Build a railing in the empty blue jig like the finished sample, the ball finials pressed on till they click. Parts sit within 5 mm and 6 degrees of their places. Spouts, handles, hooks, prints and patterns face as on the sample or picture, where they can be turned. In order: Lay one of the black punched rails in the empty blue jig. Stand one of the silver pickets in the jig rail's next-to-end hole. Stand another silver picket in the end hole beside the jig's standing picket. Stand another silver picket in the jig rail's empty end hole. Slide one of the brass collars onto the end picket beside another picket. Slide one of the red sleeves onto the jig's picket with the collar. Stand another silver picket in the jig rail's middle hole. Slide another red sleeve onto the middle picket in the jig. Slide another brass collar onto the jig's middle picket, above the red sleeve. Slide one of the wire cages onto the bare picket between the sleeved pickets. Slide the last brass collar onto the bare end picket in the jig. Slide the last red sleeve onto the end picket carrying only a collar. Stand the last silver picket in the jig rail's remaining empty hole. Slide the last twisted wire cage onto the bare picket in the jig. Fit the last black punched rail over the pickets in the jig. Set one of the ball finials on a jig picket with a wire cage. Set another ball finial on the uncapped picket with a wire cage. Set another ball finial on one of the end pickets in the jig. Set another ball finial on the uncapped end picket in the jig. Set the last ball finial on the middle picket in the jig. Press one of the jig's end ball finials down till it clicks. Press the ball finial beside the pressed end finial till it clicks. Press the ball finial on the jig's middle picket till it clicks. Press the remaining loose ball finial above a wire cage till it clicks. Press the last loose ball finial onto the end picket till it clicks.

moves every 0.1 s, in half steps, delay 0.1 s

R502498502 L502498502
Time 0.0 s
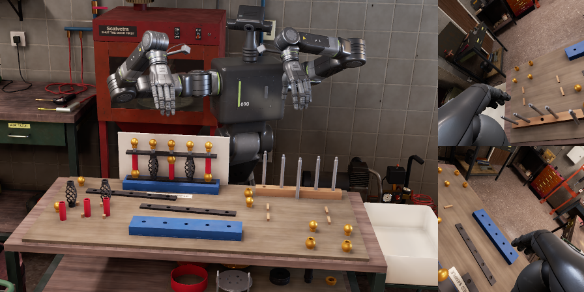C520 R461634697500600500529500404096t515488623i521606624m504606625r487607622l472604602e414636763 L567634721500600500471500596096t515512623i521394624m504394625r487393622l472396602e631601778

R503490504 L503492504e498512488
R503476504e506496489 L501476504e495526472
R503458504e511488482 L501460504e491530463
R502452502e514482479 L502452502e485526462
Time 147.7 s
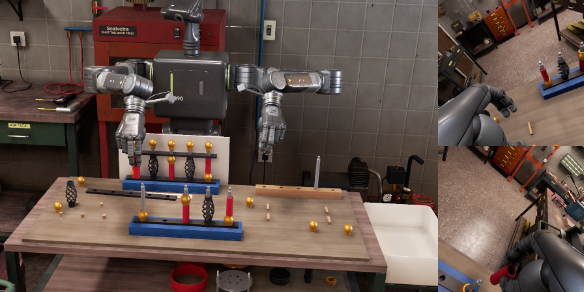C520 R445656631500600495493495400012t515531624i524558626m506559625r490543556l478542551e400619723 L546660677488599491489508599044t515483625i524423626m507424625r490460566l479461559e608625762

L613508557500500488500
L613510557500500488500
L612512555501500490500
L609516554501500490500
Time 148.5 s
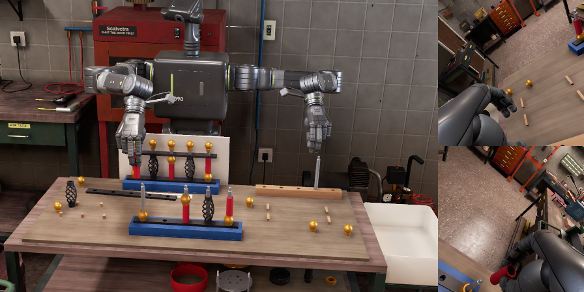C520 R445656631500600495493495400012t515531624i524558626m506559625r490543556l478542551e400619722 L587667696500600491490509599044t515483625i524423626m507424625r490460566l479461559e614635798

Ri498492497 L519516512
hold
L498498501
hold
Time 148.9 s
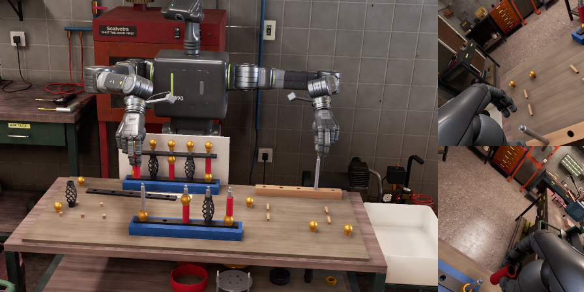C520 R445656631500600495493495400012t515531624i524558626m506559625r490543556l478542551e400619723 L592670698501600491490509599044t515483625i524423626m507424625r490460566l479461559e614635801

hold
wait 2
L494496501
hold
hold
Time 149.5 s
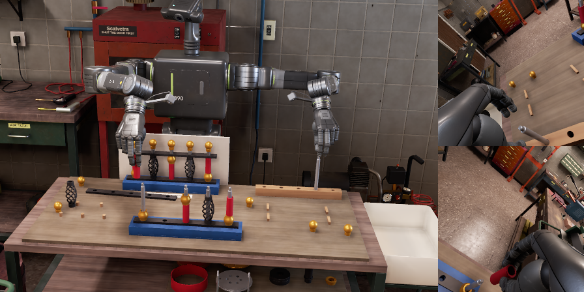C520 R445656631500600495493495400012t515531624i524558626m506559625r490543556l478542551e400619723 L591670698501600491490509599044t515483625i524423626m507424625r490460566l479461559e614635801

hold
R508504505 L498510504t500497500i500502500m500502500
R515510509 L498522504t500494500i500506500m500505500
R521514511 L499536503m500505500
R518512510 L498540501t500494500i500506500m500505500
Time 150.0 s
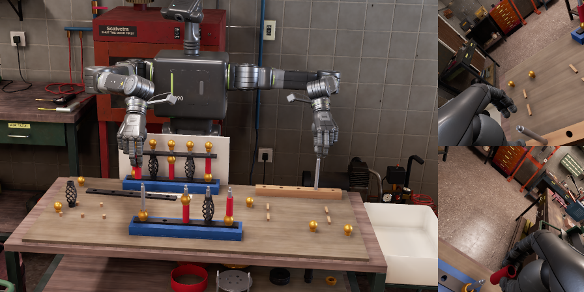C520 R447657632500600495493495400012t515531624i524558626m506559625r490543556l478542551e401620722 L591673698501600491490509599037t515479625i524427626m507427625r490460566l479461559e614635801

R511510507 L498536501t500495500i500506500m500505500
R503512505 L497528502t500495500i500506500m500505500
R498514504 Lt500494500i500506500m500505500
R497518502 L498504504t500494500i500506500m500506500
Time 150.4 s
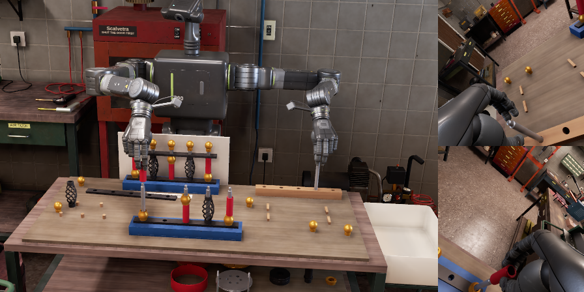C520 R449660633500600495493495400012t515531624i524558626m506559625r490543556l478542551e401621722 L591680698501600491490509599024t515473625i524434626m507433625r490460566l479461559e614635802

R497520502 Lt500495500i500506500m500506500
R497524502 Lt500494500i499506500m500506500
R497530502 L498498501t500494500i499506500m500506500
R497536502 Lt500494500i500506500m500506500
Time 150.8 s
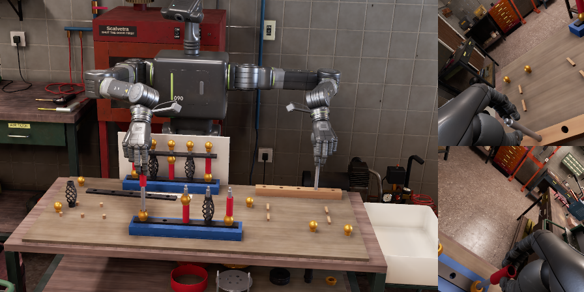C520 R449664633500600495493495400012t515531624i524558626m506559625r490543556l478542551e401624722 L591680698501600491490509599010t515466625i524442626m507441626r490460566l479461559e614635802

R497546502 Lt500494500i500506500m500506500
R498552501 Lt500496499i500502499m499502499
R498558501 Lt500492497i499503498m499503498r500500499l500500499
R499560503e500526500 Lt501487495i498505497m499504497r500500497l500500497
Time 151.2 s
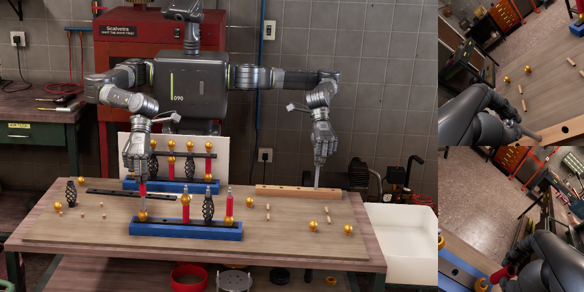C520 R448674633500600495492495400012t515531624i524558626m506559625r490543556l478542551e400629722 L591680698501600491490509599005t515464626i524445626m506444626r490460566l479461559e614635802

R499552503e502520499 Lt501487495m500506497
R498538501 Li498507498m500507497r500500497
R497520502 Lt501488496i499507498m500506497r500500497l501499498
R498506504 Ll501499498
